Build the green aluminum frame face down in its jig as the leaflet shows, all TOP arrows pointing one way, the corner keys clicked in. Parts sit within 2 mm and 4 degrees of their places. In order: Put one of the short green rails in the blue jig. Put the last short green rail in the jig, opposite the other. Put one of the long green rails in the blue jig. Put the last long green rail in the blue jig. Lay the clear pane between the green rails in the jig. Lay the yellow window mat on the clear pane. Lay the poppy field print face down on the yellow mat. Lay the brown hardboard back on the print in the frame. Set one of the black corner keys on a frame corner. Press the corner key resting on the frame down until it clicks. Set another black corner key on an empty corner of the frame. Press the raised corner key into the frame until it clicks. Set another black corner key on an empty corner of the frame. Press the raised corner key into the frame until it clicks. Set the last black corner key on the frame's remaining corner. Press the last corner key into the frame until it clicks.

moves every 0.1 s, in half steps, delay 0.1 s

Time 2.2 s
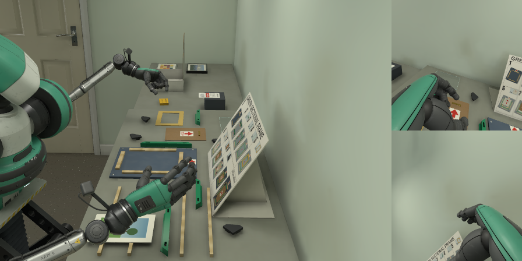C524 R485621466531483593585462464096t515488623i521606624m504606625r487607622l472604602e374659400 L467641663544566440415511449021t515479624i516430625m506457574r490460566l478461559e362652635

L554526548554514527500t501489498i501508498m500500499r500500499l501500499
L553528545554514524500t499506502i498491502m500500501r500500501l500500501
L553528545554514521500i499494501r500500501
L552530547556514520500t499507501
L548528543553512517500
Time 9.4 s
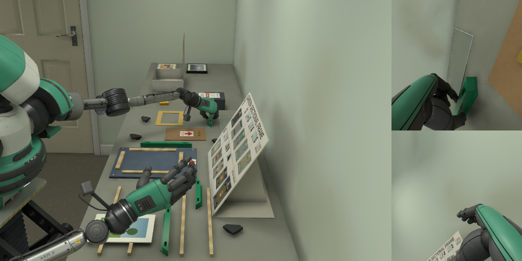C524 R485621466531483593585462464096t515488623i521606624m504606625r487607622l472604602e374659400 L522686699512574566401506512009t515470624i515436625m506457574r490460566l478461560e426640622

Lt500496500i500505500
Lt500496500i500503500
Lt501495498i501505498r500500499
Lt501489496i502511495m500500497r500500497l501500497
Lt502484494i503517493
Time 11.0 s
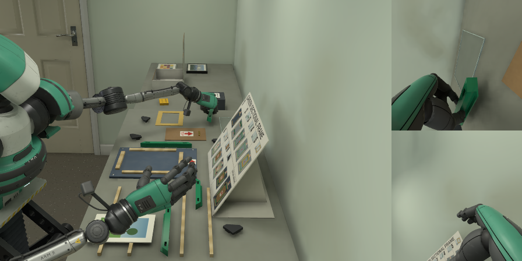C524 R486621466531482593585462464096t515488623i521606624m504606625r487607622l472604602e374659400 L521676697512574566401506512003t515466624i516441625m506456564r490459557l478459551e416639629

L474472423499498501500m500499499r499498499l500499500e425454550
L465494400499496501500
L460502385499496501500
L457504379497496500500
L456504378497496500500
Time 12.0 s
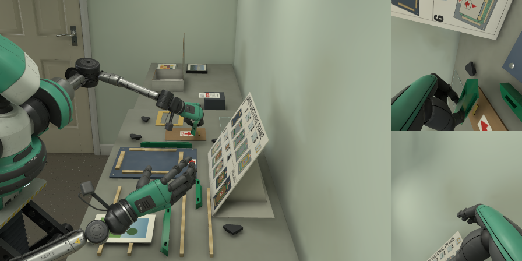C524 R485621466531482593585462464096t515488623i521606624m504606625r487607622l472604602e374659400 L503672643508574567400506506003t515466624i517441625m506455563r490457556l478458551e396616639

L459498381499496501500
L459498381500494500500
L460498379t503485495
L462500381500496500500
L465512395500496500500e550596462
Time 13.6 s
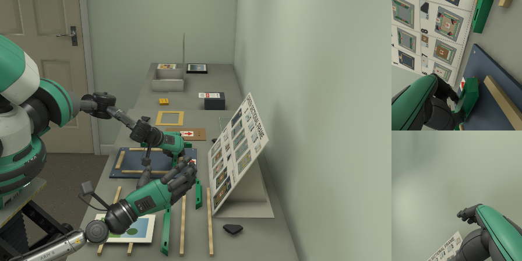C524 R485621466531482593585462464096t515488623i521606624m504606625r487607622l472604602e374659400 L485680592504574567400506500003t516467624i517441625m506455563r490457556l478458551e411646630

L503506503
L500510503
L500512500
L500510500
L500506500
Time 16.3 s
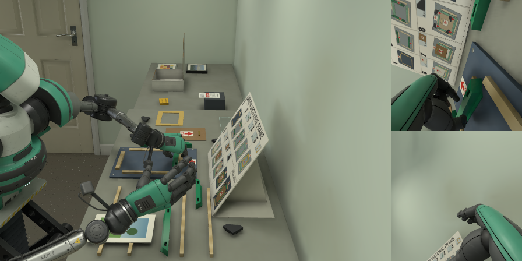C524 R485621466531482593585462464096t515488623i521606624m504606625r487607622l472604602e374659400 L486680593503572569400506498016t515475624i515432625m507456574r490459566l479460559e412648629

L500468500
hold
hold
L500500500
hold
Rm500499500
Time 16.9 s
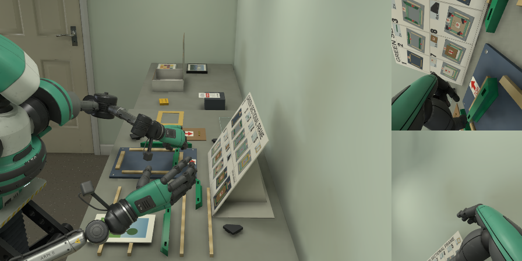C524 R485621466531482593585462464096t515488623i521606624m504606625r487607622l472604602e374659400 L486673592503572569400506498016t515475624i515432625m507457574r490459566l478461560e413646629

Ri498500500m500485500r500492501l500499501
Ri496500500m500453485r500462496l502480507
Ri495500500m501445465r502438471l505448498
Rm502460454r502448450l507438471
Ri498500500m502484465r503476452l505460452
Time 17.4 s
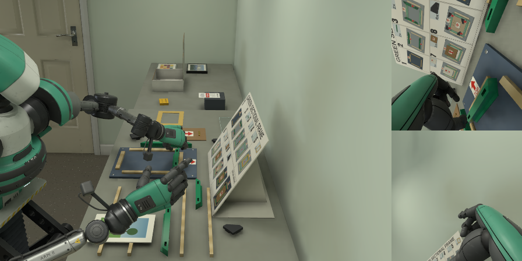C524 R485621466531482593585462464076t515488623i517605624m505552600r488552605l475564606e374659400 L486673592503572569400506498016t515475624i515432625m507457574r490459566l478461560e413646629

Rr501496474
Rl500501483
Rr500500498l501500498
Rr500500499l501500498 L503494500497502497500
L510484501487508493500
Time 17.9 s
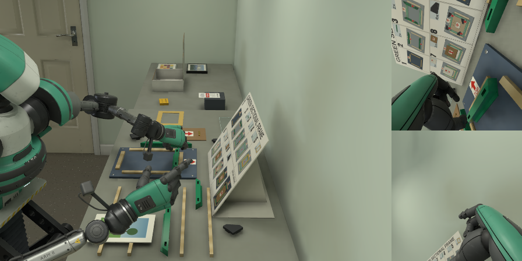C524 R485621466531483593585462464072t515488623i515606624m506544575r490540567l479538562e374659400 L486673592504573569400506498016t515475624i515432625m507457574r490459566l478461560e413647629

L517474502477516489500
Rl500501499 L526462502467524485500
L531454502460528481500
L535450501454532481500e427346533
L538450500450534483500e425354515
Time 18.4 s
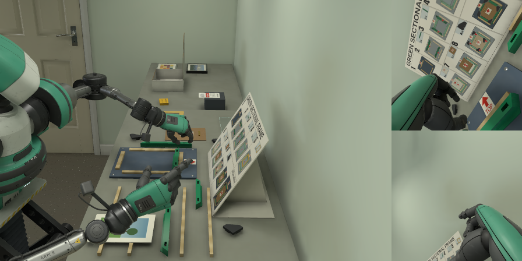C524 R485621466531483593585462464072t515488623i515606624m506544574r490540566l479539559e374659400 L494664592525586545403521514016t515475624i515432625m507457574r490459566l478461560e403629638

L540448505447532483500
L537450508450530486500
L534456508456528488500
L527466506464522491500
L520476505474514492500
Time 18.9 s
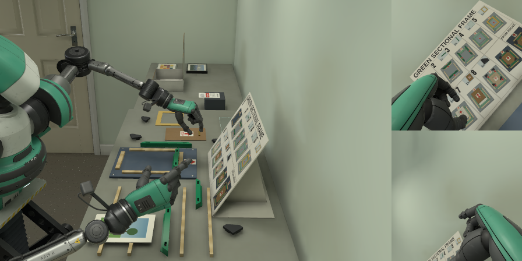C524 R485621466531483593585462464072t515488623i515606624m506544574r490540566l479539559e374659400 L505652591543590493414543527016t515475624i515432625m507457574r490459566l478461560e389603638

L514484502486508495500
L507492501493504499500
hold
hold
hold
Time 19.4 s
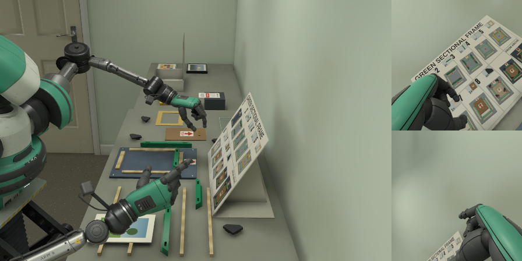C524 R485621466531482593585462464072t515488623i515606624m506544574r490540566l479539559e374659400 L507650591545588485416547527016t515475624i515432625m507457574r490459566l478461560e389600637

R501500501
R509498505499504501500
R522498512497508503500
R536498523494512503500
R550500537492514506500
R559502554486516512500
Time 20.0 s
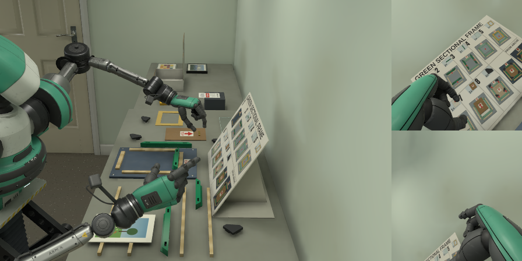C524 R492621470538486592583462460072t515488623i515606624m506544574r490540566l479539559e378661403 L507650591545588486416547527016t515475624i515432625m507457574r490459566l478461560e389601637

R561512572479514516500e566506546
R559524595472512523500e572508558
R551540615465506531500e577500565
R540558626460500536500e578492569
R523572635453494541500e575482572
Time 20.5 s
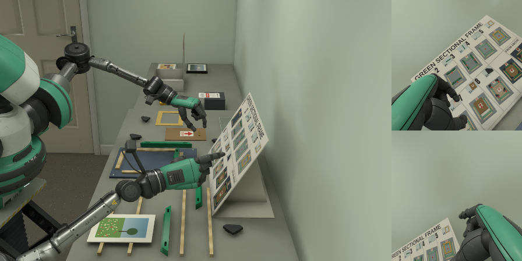C524 R508631497544521587588471462072t515488623i515606624m506544574r490540566l479539559e401661420 L507650591544588485416547527016t515475624i515432625m507457574r490459566l478461560e389601638

R500584636446490542500e570474575
R480584628442486541500e563468573
R462580613442484538500e557464574
R450572596440482534500e548462571
R442560575440482528500e541460567
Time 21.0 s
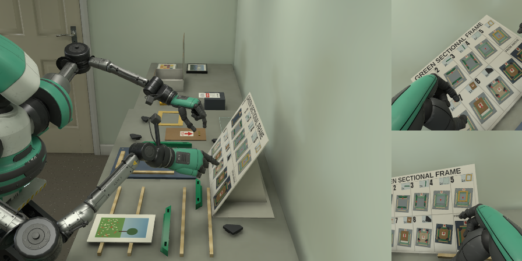C524 R501655529517574565598490485072t515488623i515606624m506544574r490540566l479539559e417653439 L507650591544588485416547527016t515475624i515432625m507457574r490459566l478461560e389601638

R441548557444484524500e533462561
R444536541452486521500e525466555
R454524528459488517500e518472545
R466518515469490512500
R479510508482494508500
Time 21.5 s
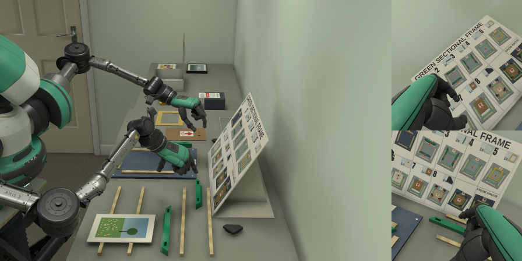C524 R487665538498595531600503498072t515488623i515606624m506544574r490540566l479539559e422646451 L507650591544588486416547527016t515475624i515432625m507457574r490459566l478461560e389601637

R490502502492496503500
R497500500
hold
hold
R517506500t500501500i500499500
R534514499t500506502i500494502e504486507
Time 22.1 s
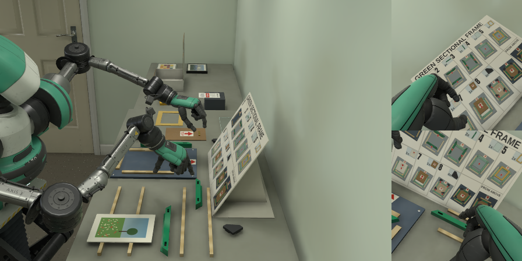C524 R485666538495597525600505500072t515488623i515606624m506544574r490540566l479539559e423644454 L507650591544588485416547527016t515475624i515432625m507457574r490459566l478461560e389601637

R552522500t500511501i500489501e507470510
R565528498t500515501i500485501e510462518
R569528497i500489500e509462525
R562526498501502499500t500510500i500490500e506466528
R541524498t500512500i500488500e503478523
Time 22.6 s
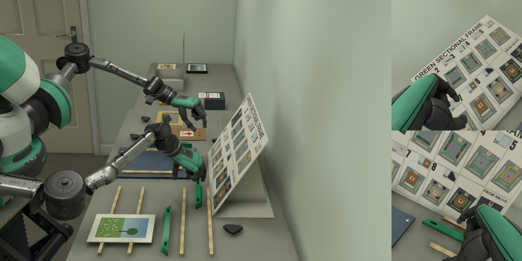C524 R501673538494597525600506501047t515504625i515589626m506544574r490540566l479539559e426635460 L507650591544588485416547527016t515475624i515432625m507457574r490459566l478461560e389601637

R520522500t500512500i500489500e500492511
R506514500t500510500i500489500
Rt500509500i500488500
Rt500509500i500495500
Rt500505500i500497500
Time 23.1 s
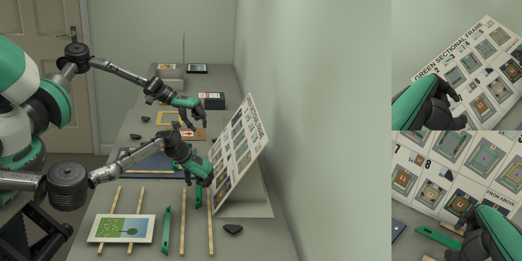C524 R505677538495596526600506500024t515519625i515572626m506544574r490540566l479539559e426634462 L507650591544588485416547527016t515475624i515432625m507457574r490459566l478461560e389601638

Rt501509498i501488497m500500499r500500499l500500499
Rt500501500i500498500m499500500r500500499l500500501
R499502501t500504499i500496499m499500500l500500501
R496510504t500514496i501488496m500500498r500500498l500500498
R495520509t499500500i499502500m501500500r500500501l501500500e500498500
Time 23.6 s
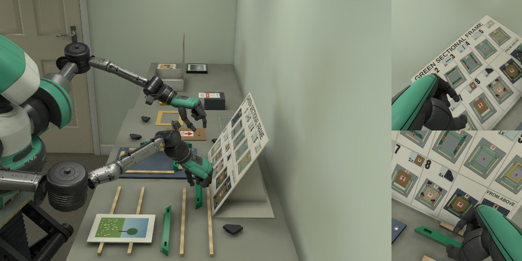C524 R505678538495596526600505500011t516528624i516563625m506544574r490540565l479539560e426635462 L507650591544588485416547527016t515475624i515432625m507457574r490459566l478461560e389601638

R495524509i499506502m500500501r500500501e500496500
R497522503l500500501
R499520501t500497501
R499518499
R499510499
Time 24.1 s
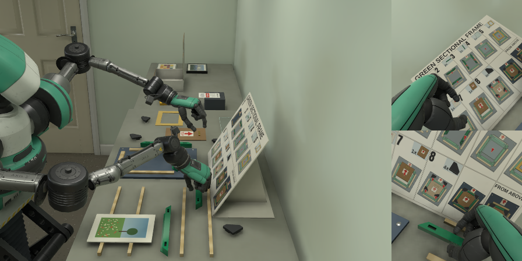C524 R504683540495596526600505500013t515527624i515566626m506544575r490540566l479539560e426635462 L507650591544588485416547527016t515475624i515432625m507457574r490459566l478461560e389601637

hold
hold
Rt500505500i500496500
Rt500506500i500495500
Rt500506500i500494500
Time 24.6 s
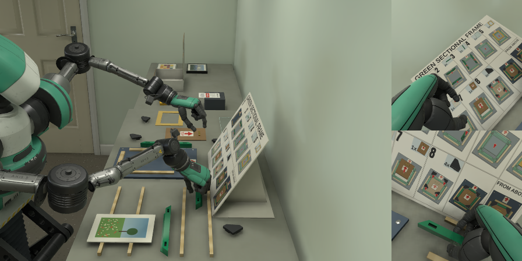C524 R504685539495596526600505500008t515530625i515563626m506544574r490540566l479539560e425636462 L507650591544588485416547527016t515475624i515432625m507457574r490459566l478461560e389601637

Rt500505500i500494500
Rt500503500
Rt501506498i501494498m500500499
R500500500t501512496i502488495m500500497r500500497l500500498
Rt502518493i503483493l501500497
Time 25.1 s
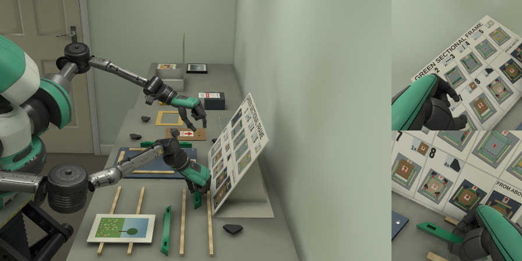C524 R504685539495596526600505500004t515533625i516560626m506544574r490540566l479539559e425636462 L507650591544588485416547527016t515475624i515432625m507457574r490459566l478461560e389601637

Rt502517494m500500497r500500497
Rt502518494i503483494m500500497r500500497l501501497
Rt502517494m500500497r500500497
Rm500500497r500500497l500500498
Rm500500497r500500497l500500498
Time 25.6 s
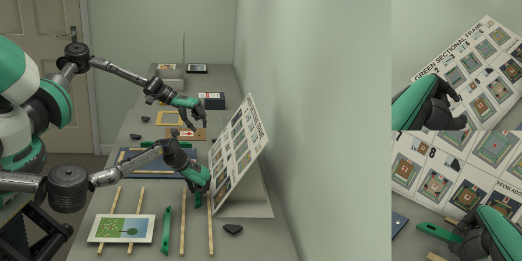C524 R504685539495596526600505500003t515534624i516559626m506544569r490540561l479540555e425636462 L507650591544588485416547527016t515475624i515432625m507457574r490459566l478461560e389601637

R500494500
R500476500m500500497r500501498l500501498
R500458500e503476497
R500442500m500500497r500501498l500501498e504460498
R500438500e503452497
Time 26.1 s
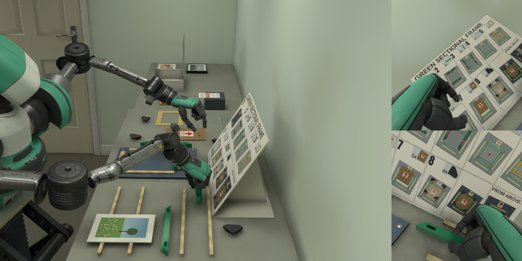C524 R504677540495596526600505500003t515534624i516559626m506545565r490541557l478541552e426631462 L507650591544588485416547527016t515475624i515432625m507457574r490459566l478461560e389601637

R499450499e503462497
R499468499m500501499r499502499
R500484500
hold
hold
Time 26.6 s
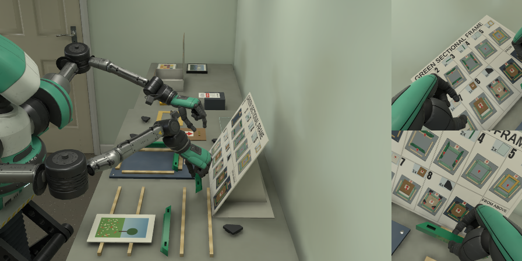C524 R504669539495597526600505500003t515534624i516559626m506545563r490543556l478541551e426626461 L507650591544588485416547527016t515475624i515432625m507457574r490459566l478461560e389601637

hold
B497501507
B491504522
B483507540
B478510553
B476510557
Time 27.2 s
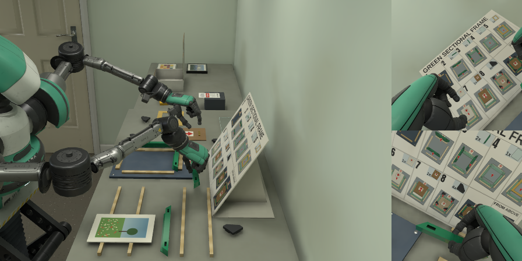C524 R500670550493596526600506506003t515534624i516559626m506545563r490543556l478541551e426626468 L499650602545589489414546522016t515475624i515432625m507457574r490459566l478461560e378601642

B478509551
B484507538
B492504520
hold
L507502496
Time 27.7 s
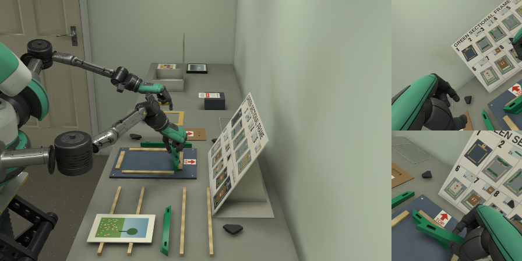C524 R482669581490597524597505522003t515534624i516559626m506545563r490543556l478541551e425625487 L473649632547588495412547508016t515475624i515432625m507457574r490459566l478461560e349601650

hold
hold
hold
hold
hold
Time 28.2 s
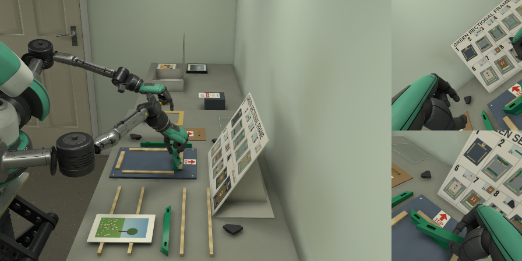C524 R483669580489597524597505522003t515534624i516559626m506545563r490543556l478541551e425626487 L474649631547588496412547508016t515475624i515432625m507457574r490459566l478461560e349601650

hold
hold
R478500506500502500500 L498498523500496500500
R454500514500506500500 L498498545500490500500
R430500522500510500500 L499498565500486500500
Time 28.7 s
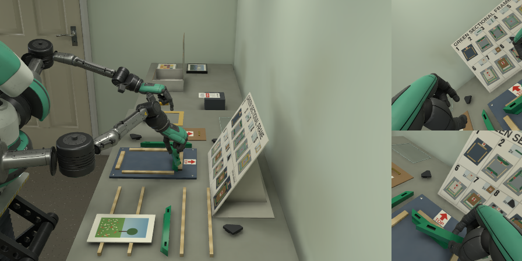C524 R480670581489596524598506521003t515534624i516559626m506545563r490543556l478541551e425626486 L474650634547588497412547506016t515475624i515432625m507457574r490459566l478461560e349599650

R412500526500512500500 L498500575500484500500
R396502531500514500500e499490510 L499500565501486499500
R388502534500514500500e496488521 L500498544501490499500
R386502535499514501500e492492531 L498498523
R389506535499514501500e488496541
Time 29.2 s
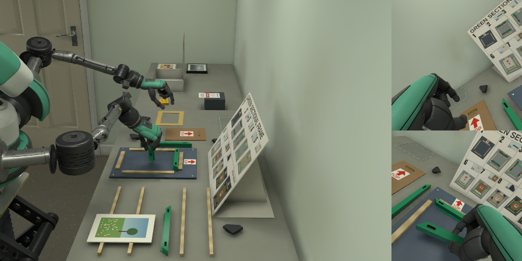C524 R457670588493596526599505510003t515534624i516559626m506545563r490543556l478541551e425624487 L474650649547588502412547496016t515475624i515432625m507457574r490459566l478461560e348598649

R404518528499512501500e488502538
R427530522500508500500
R461536512500504500500
R487534505499502501500
R497522500 L501498499
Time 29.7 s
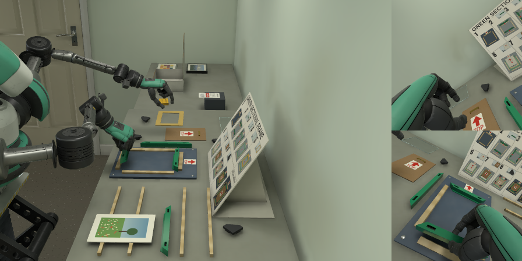C524 R436676594495596526600505501003t515534624i516559626m506546563r490543556l478541551e422626496 L474650650547588502412547496016t515475624i515432625m507457574r490459566l478461560e348598649

hold
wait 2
L500500500
hold
R500502497503502497500
R498506496503502494500e501514496
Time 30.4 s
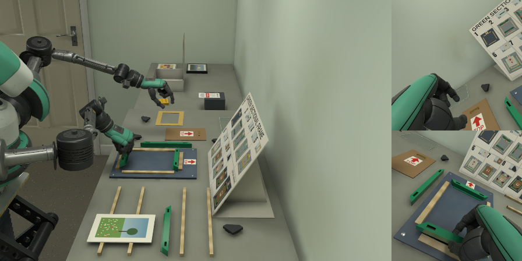C524 R435679594495596526600505500003t515534624i516559626m506545563r490543556l478541551e422627496 L474650650547588502412547496016t515475624i515432625m507457574r490459566l478461560e348598649

R498508496501502493500e500522497
R498510496501502496500e499522499
R499510499501502496500e499520499
R499510499e497520500
R496510499e497522500
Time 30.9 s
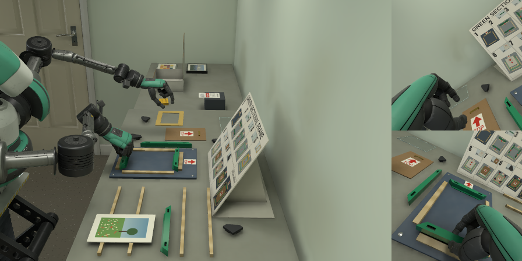C524 R435681594500596528600501498003t515534624i516559626m506545563r490543556l478541551e422632495 L474650650547588502412547496016t515475624i515432625m507457574r490459566l478461560e348598649

R497508500e497518500
Re499512501
Rt503516495i503482493l500501500
R499502499
hold
